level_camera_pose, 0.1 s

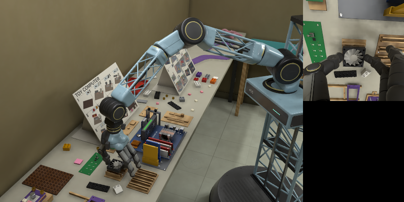R -143 969 1125, 1 100 0, 92 -1 -39, 54, tips 0 -39 176, 30 94 177, 0 38 178, -30 94 177. Camera 1015, 1 50 87, 100 -1 0
R464742531501600500592499461054t500500500i500500500m500500500r500500500

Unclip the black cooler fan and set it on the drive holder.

R464744531501600500592499461039t500514497m500479495r500501500
